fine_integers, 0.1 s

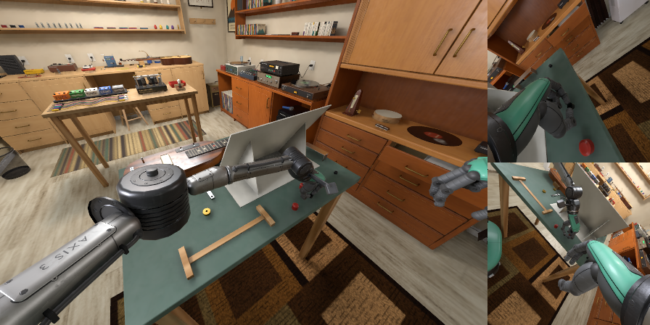R 363 -449 1011, 0 1 -100, 64 77 1, 42, tips 15 19 125, 24 75 126, 7 75 126, -10 40 66, -21 39 60. L 539 -236 833, 1 0 -100, -54 84 -1, 2, tips 17 -34 106, 19 -57 108, 6 -44 68, -10 -40 60, -21 -40 55. Base. Head 0 30. Camera 156 -1 1291, 78 0 -62, 0 -100 0
36257,-44858,101069,-10716,-29504,-231,4155,1507,1867,12471,2395,7515,12566,678,7529,12573,-984,4012,6591,-2142,3919,5971,53852,-23635,83324,-8757,30126,-64,172,1749,-3366,10630,1900,-5706,10807,632,-4371,6791,-957,-3982,6025,-2113,-3954,5489,0,0,0,-5,5240

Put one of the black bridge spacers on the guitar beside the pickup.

36246,-44826,101099,-10718,-29507,-225,4129,1517,1847,12472,2399,7519,12564,675,7535,12569,-992,4023,6565,-2100,3931,5901,53133,-21783,85331,-8758,30142,-60,0,1740,-3643,10488,1968,-5226,10557,631,-4369,6583,-960,-3986,5812,-2099,-4001,5360,-11,14,1,-13,5240
